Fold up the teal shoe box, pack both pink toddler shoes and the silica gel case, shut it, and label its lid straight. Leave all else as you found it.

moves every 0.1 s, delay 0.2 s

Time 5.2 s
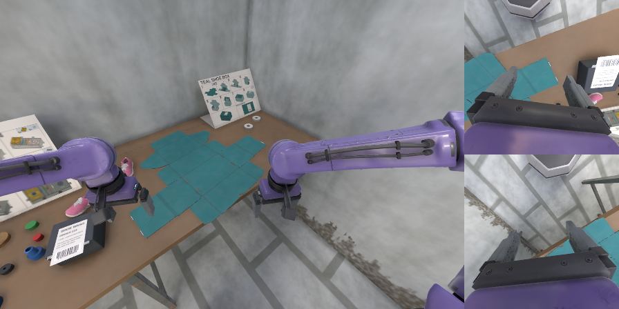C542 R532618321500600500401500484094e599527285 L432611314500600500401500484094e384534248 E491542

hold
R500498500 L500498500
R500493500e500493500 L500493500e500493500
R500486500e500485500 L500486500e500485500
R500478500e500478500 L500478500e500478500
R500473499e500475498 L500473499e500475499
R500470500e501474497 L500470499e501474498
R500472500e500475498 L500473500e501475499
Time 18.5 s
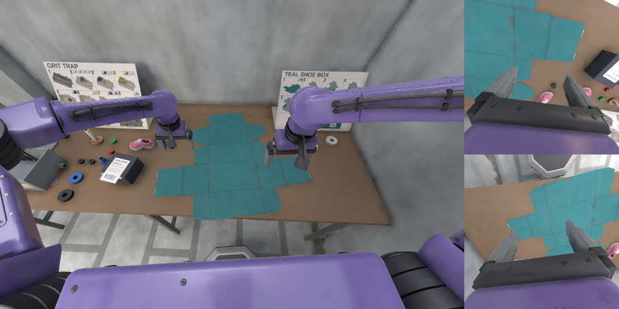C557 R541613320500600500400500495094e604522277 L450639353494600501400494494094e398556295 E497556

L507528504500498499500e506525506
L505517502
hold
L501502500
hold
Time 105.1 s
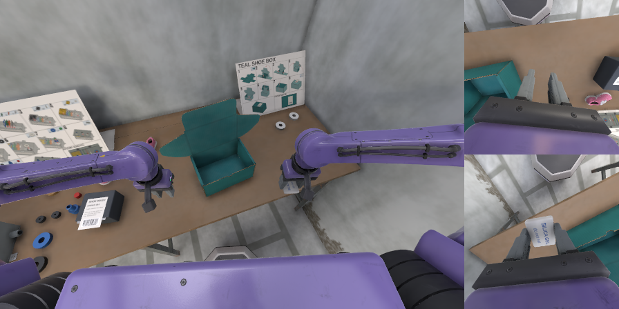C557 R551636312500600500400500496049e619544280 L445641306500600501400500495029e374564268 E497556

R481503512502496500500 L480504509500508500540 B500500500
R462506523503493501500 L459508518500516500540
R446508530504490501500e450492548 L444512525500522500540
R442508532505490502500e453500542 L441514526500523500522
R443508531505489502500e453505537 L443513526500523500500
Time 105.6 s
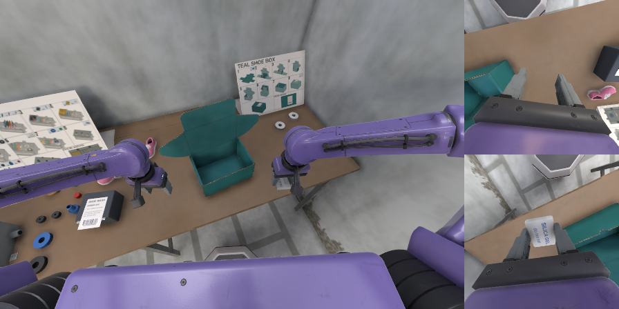C557 R542637318500600502400500490049e611542287 L436642311500600501400500508070e371566263 E497556

R446508530505489503500e454508532 L445511525500523501500
R447508530505489503500e453512529 L446510525500523501500
R446508531505490502500e454513525 L445511525500522501500
R444508532505490502500e454515522 L443512525500522501500
R445508531505490502500e455517518 L443512526500523501500
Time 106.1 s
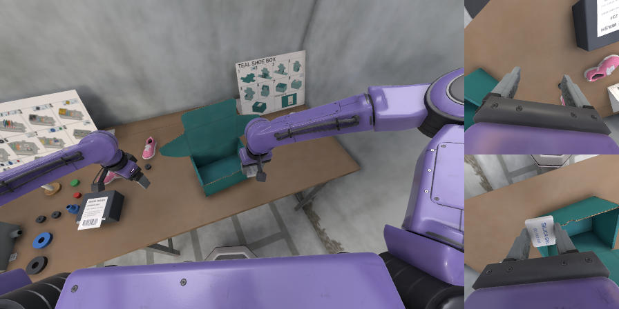C557 R517641332497600509404499473049e589544304 L410648323501600500410501544081e368570253 E497556

R449507529505490502500e459518514 L444511526501523501500
R456506525505491502500e465517510 L445511526501523500500
R472503516 L445511526501523500500
L445512526500523501500
L447515525501522501500
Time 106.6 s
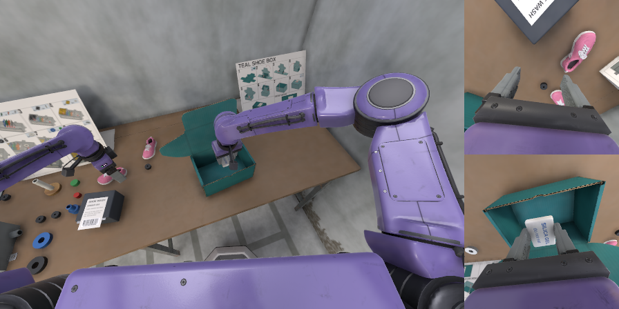C557 R494644345493599515409500459049e570551312 L384654334501600499432501573081e370571256 E497556

L452519523501520501500
L468525516501513501500
R500500500 L484529509501507501500e509513517
L496522503e504512508
hold
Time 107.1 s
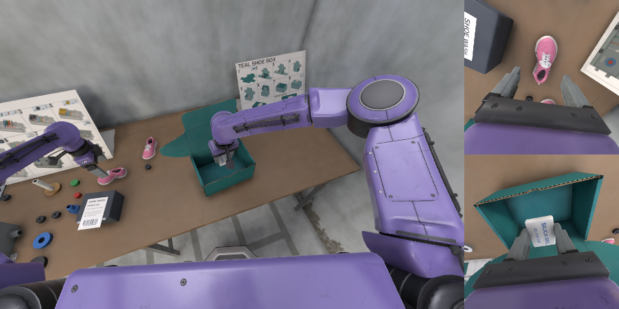C557 R492645346493598516409500458049e567552313 L362663344501600499456501590081e374573268 E497556

hold
L501499500
hold
hold
hold
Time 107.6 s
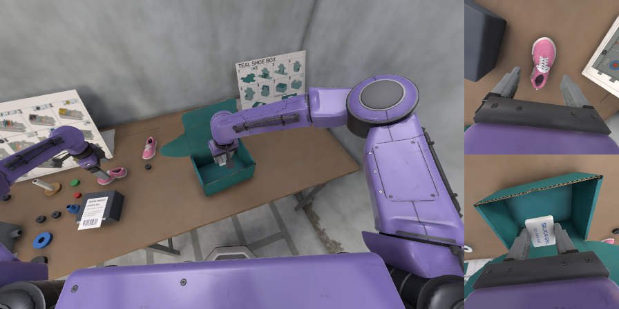C557 R492645346493598516409500458049e567552313 L362667345500600500457500590081e375576270 E497556

L501500501
L502500501
hold
hold
hold
R499521504 L498514499500501500500
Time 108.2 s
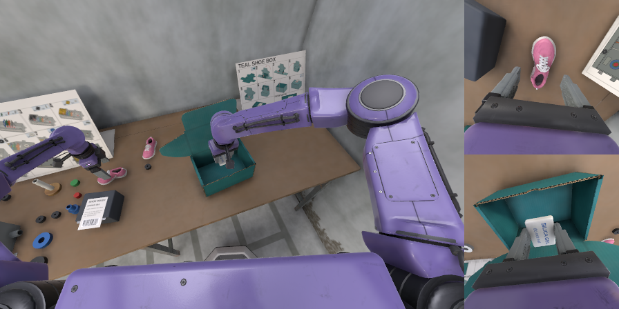C557 R492645346493598516409500458049e567552313 L362667345500600500457500590081e375576270 E497556

R498542508500499500500e487528507 L497528498500502500500
R498557507e487536507 L497535498
R498558505e488536505 L498530500500501500482
R499557502e487535503 L500517500
R500553499e487534502 L501506499500500500460
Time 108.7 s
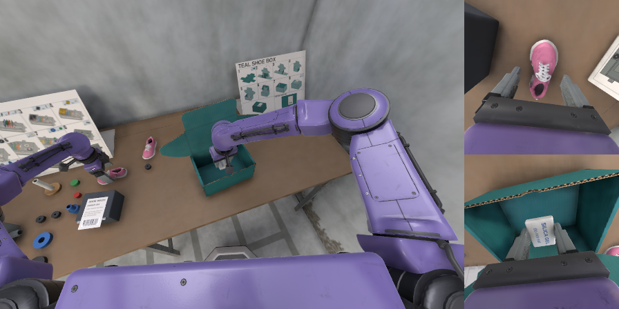C557 R492659348493599515409500458049e564560314 L361677344500600500458500591081e377579273 E497556

R501543499e489529500 L500500499500500500460
R500532499e493522499 L500500499500500500490
R501518500 L500500500500500500490
R500509499500500500511 L500500500500500501490
hold
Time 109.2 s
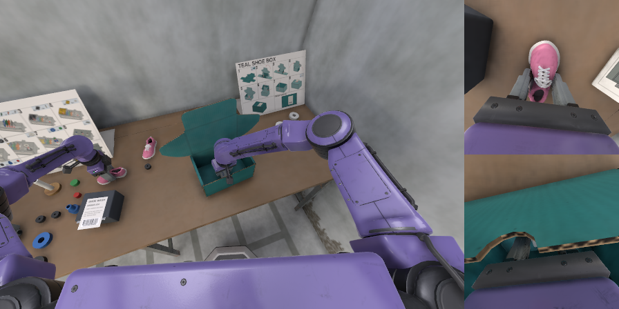C557 R491680348493599515409500458049e558575315 L361680344500600500459501591045e378581274 E497556

R500500500
hold
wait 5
R501499499
hold
hold
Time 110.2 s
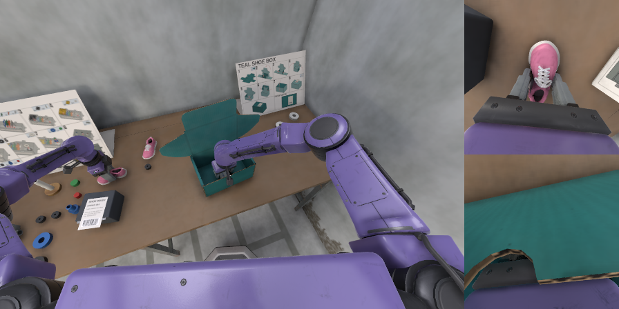C557 R491681348493599516409500458060e558576315 L361680344500600500459500591045e378581275 E497556

hold
R500487500 L500486500
R500472500 L500472500
R500454500e511470500 L501455500
R500444499e514466499 L504448497500499499500
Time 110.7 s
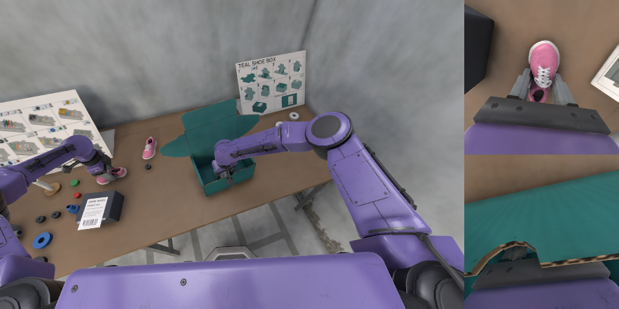C557 R492679348493599515409500458060e558575315 L361677344500600500459500591045e378581274 E497556

R501437500e515463497 L518452489500494499500
R503437499e516463495 L533464479500488499500
R514447492499503500500e522465493 L545478471499483500500
R528460483497505499500e531468490 L550486468499480500500
R542476474496508499500e538473488 L553490467499480500500
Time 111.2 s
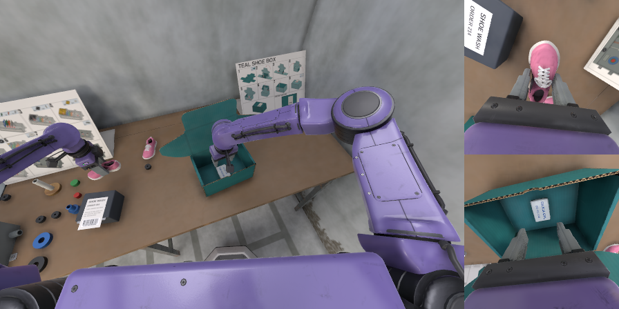C557 R492652348492598516409500458060e565559314 L369658339500600501450499587045e372572263 E497556

R552488469495510499500e543479485 L554491467499480499500
R556495466495511498500e546483483 L554490467500480499500
R557497466494511498500e547487480 L554490466499479499500
R557497466494510498500e547490477 L554490466499479499500
R557497466494511498500e549490472 L554491468499479499500
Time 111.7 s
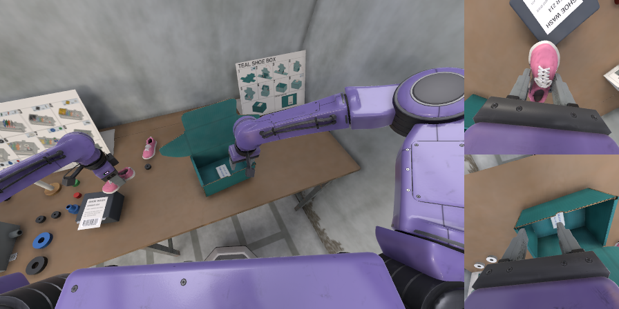C557 R513643335495599511404499471060e582547308 L393653324499600501425499566045e368572249 E497556

R557497465495511498500e548494468 L556491472499479500500
R557497465495511498500e550498463 L558490479500478500500
R557497465494511498500e550503458 L559490492500477500500
R554497468494510498500e547507456 L560490504500477499500
R536499478 L559491517499478499500
